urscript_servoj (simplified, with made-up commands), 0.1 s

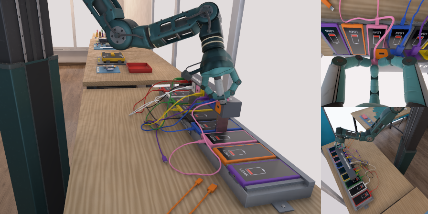R joints -2 31 80 -30 -93 -91, 614 -6 177, 30 19 -93, -8 98 17, 9, tips 0 -17 136, 16 9 136, -3 2 131. Torso joints 805. Base. Camera 631 -716 412, -27 89 -36, 95 30 4
servoj([-0.0425, 0.5325, 1.4027, -0.5216, -1.6194, -1.5815])
rq_move(240)
set_thumb([0.000, -0.017, 0.136])
set_index([0.016, 0.009, 0.136])
set_middle([-0.003, 0.002, 0.131])
set_torso([0.805])
set_base([0.000, 0.000, 0.0000])

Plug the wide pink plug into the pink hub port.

servoj([-0.0376, 0.5273, 1.3747, -0.5109, -1.5897, -1.5664])
set_thumb([0.000, -0.016, 0.136])
set_index([0.012, 0.008, 0.135])
set_middle([-0.006, 0.004, 0.135])
set_base([0.000, 0.000, -0.0002])
